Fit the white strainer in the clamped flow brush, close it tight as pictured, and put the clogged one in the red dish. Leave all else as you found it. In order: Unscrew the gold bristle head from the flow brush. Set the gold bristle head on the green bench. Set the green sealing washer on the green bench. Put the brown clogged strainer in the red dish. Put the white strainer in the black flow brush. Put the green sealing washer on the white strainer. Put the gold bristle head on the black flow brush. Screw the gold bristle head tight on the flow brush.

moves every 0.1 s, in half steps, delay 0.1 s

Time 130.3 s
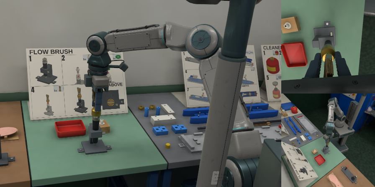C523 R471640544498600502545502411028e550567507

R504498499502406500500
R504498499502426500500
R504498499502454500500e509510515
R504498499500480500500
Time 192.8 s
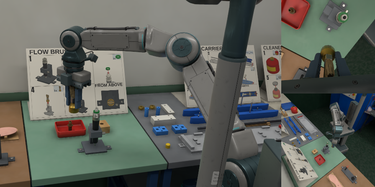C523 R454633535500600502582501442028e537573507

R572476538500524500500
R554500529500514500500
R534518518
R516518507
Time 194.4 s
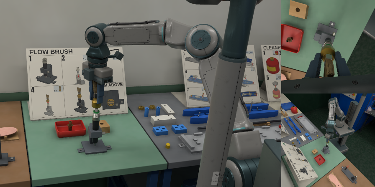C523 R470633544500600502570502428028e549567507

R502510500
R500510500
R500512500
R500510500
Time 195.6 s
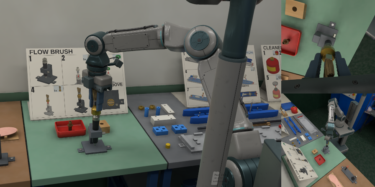C523 R470641544500600502570502428028e549568508

R500504500
R500506500
R500500500
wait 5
R500500500500526500500
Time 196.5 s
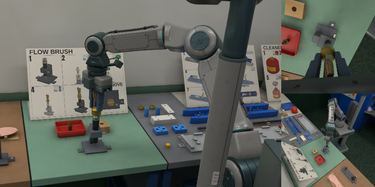C523 R470641544500600502570502428028e549568508

R500500500500554500500
R500500500500582500500
R500500500500604500500
R500502500502614500500
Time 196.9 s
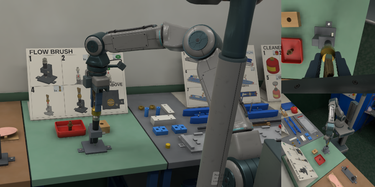C523 R470641544500600502540502408028e547567506

R500502500502618500500
R502502500502618500500
R502502500500616500500
R502502498500616500500
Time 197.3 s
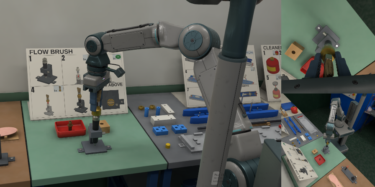C523 R470641545499600502446501416028e543564499

R502502498502618500500
R502502498502618500500e487496484
R501502496500618500500
R501502496500618500500
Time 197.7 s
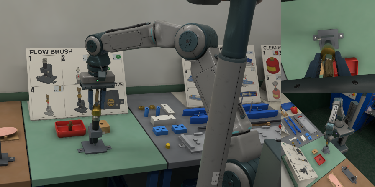C523 R471641545499600502403500477028e541563496

R499502496500616500500
R499502494500616500500
R499502494500616500500
R499502494500618500500
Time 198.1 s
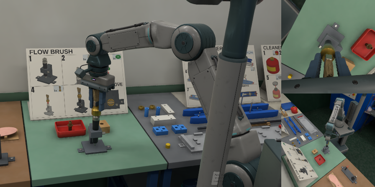C523 R471641545500600502427499568028e537562491

R497502494502616500500
R497502494502612500500
R497502494502606502500
R495502497502588502500
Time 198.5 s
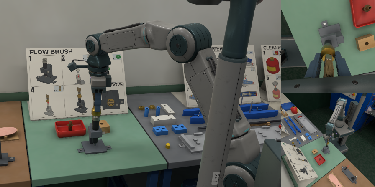C523 R471641544500600502493498600028e534562488

R495502497502564502500
R495502497502534500500
R495500497500512500500
hold
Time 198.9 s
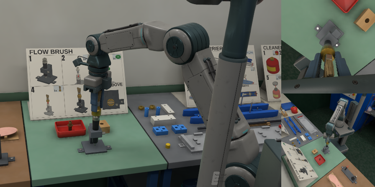C523 R471641544500600502541498591028e533562485

hold
R496502499500498500516
R494502499500494500500
R496502501500474500500
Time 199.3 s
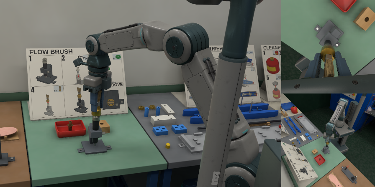C523 R471641544500600502542499591043e532562485

R500500502500450500500
R502498500500422500500
R502500500498398500500
R502500502498388500500
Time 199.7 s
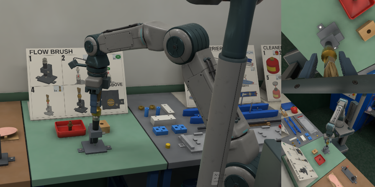C523 R470641544500600502498498600044e534562487

R502500502498386500500
R500500500498386500500e518502523
R500500498500386498500
R500500500500386500500
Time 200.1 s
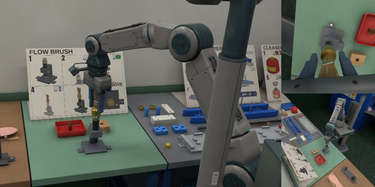C523 R470641544499600502431498572044e537562491

R500500498498386500500
R502500500498386500500
R500500502498386500500
R500498500500386500500
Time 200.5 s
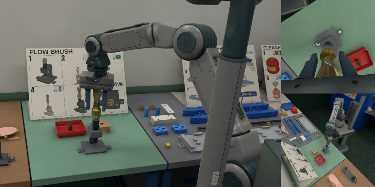C523 R471641544499600502400499495044e540563495

R500500500500386500500
R500500500500386500500
R500500500500386498500
R502500500500386498500e517510527
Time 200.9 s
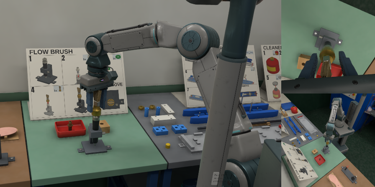C523 R470641544499600502438501422044e543564499

R502500500498386500500
R502500502498386500500
R500500500498386500500
R498498498500386500500
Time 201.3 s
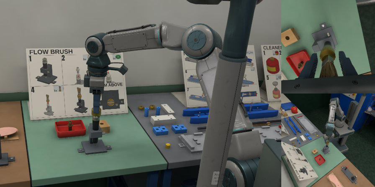C523 R471641544500600502518502402044e547566504

R500500500500386500500
R500500500500386500500
R502500502498386500500
R502500502498386500500
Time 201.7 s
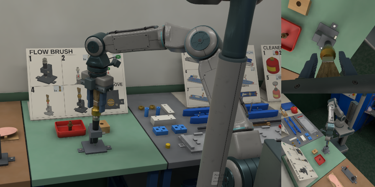C523 R470641544500600502586501449044e550569509

R500500500500388500500
R500500500500400500500e513520526
R500500500500416500500
R500500500500438500500
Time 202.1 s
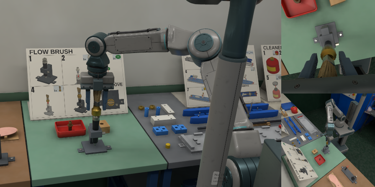C523 R470641544500600502596499527044e553573515

R500500498500458500460
R500498498500478500460
R502500502500494500460
R498500500498500500490
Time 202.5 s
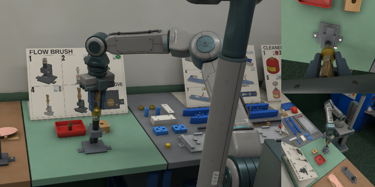C523 R471641544500600502581499558028e554575517

R498500500498504500490
R498500500500524502490
R498500500500550502500
R498500500500582500500
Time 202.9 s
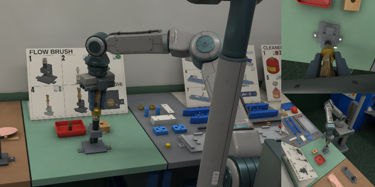C523 R471641544500600502585499552028e553575517

R500500500502604500500
R500500500502614500500e489482475
R500500500502616500500
R500500500502616500500
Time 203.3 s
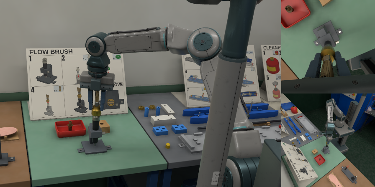C523 R471641544500600502599501484028e551571512

R500500498500616500500
R500500498500616500500
R500502498502616500500
R500502498502616500500
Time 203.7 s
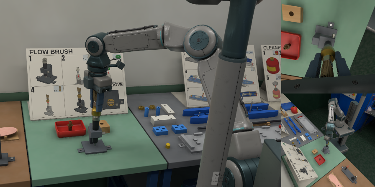C523 R471641544499600501552502415028e548567506

R500502498500616500500
R500502498500616500500
R500502498500614500500e487494482
R500502498502614500500
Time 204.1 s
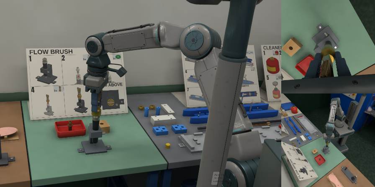C523 R471641544499600502469501405028e545565501

R500502498502616500500
R499502496500616500500
R499502496500616500500
R499502496500616500500
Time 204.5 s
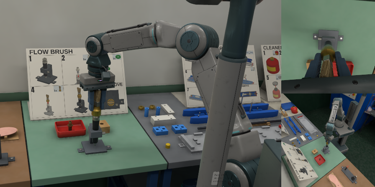C523 R471641544499600502408500462028e542563496

R499502496500614500500
R499502496500610500500
R497502496502604500500
R497502496502586500500
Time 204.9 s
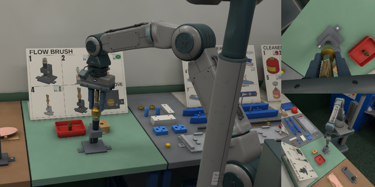C523 R471641544499600502410499544028e538563492

R497502496500564500500
R497502496500536500500e500500500
hold
hold
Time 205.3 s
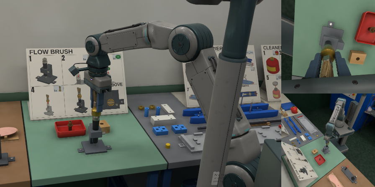C523 R471641544500600502442498581028e537562490

hold
R500500498500500500500
hold
hold
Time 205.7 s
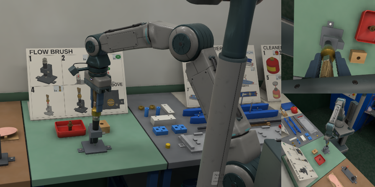C523 R471641544500600502443498582028e537562490

hold
R500500498500498500516
hold
R500500500
hold
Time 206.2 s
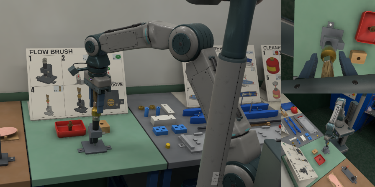C523 R471641544500600502443498582044e537562490

R500500500500490500500
R500500500498468500500
R500502500498440500500
R500502500498412500500
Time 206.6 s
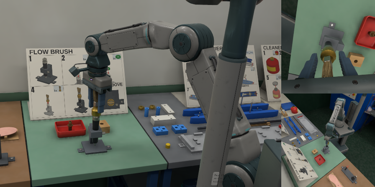C523 R471641544500600502430499571044e537562491

R500500498500394500500
R500498498500386500500
R500500498498384500500
R500500500498384500500
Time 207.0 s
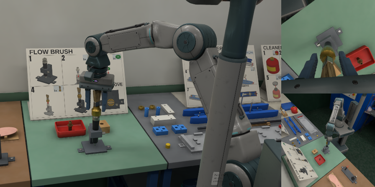C523 R470641544500600502400500501044e540563494

R500500500500384500500
R502500500500384500500
R502500500500384498500
R500500502500386498500
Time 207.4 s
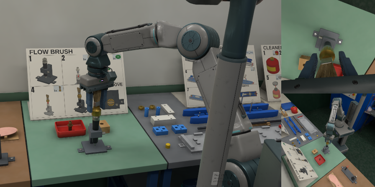C523 R471641544500600502435501424044e543564498

R500500500498386500500
R500498500498384500500
R500500500498384500500e518514529
R500500500500384500500
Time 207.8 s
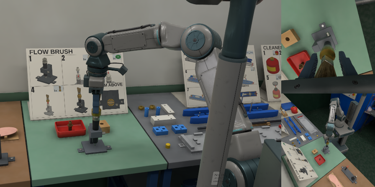C523 R470641544500600502526502403044e547567505

R502500502500390500500
R502498500500404500500
R500500500500422500500
R500500500498444500500
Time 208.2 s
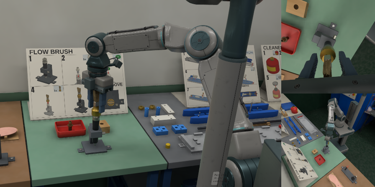C523 R471641544500600502579501439044e549568508

R500500500500464500460
R500500500500484500460
R500500498500496500470
hold
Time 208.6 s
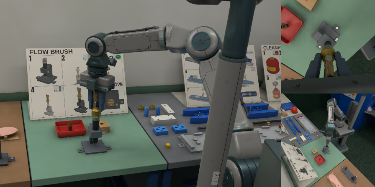C523 R471641544500600502591501459028e550570510

R500500500500510500500
R500500500500532500500
R500500498500558500500
R500500498500588500500
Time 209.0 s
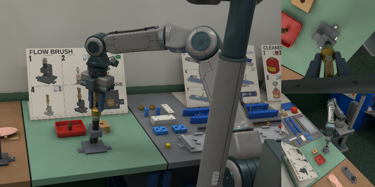C523 R471641544500600502579501439028e549569508

R500500498500608500500
R500502498502616500500e488490480
R500502498502616500500
R500502498500616500500
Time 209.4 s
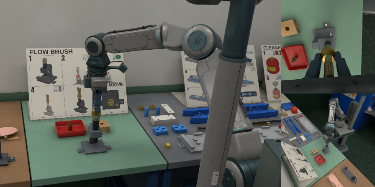C523 R471641544500600502519502402028e547567505

R500502498500616500500
R500502498502616500500
R500502498502616500500
R499502496502616500500
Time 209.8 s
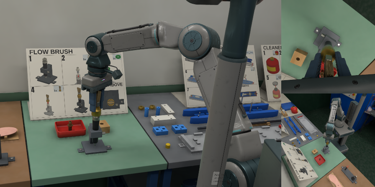C523 R471641544499600502438501422028e544565500

R499502496502616500500
R499502496500616500500
R499502496500616500500
R499502496500616500500
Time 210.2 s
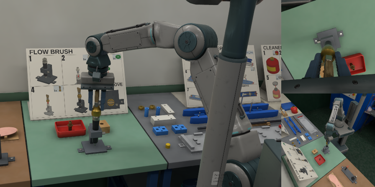C523 R471641544499600502400499496028e541563495

R497502496500616500500
R497502496500616500500
R497502496502616500500
R497502496502616500500e487498486
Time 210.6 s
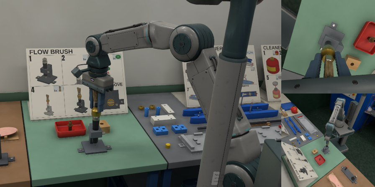C523 R471641544500600502432499573028e537563491

R497502496502614500500
R497502496502610502500
R495502497502600502500
R495502497502580502500
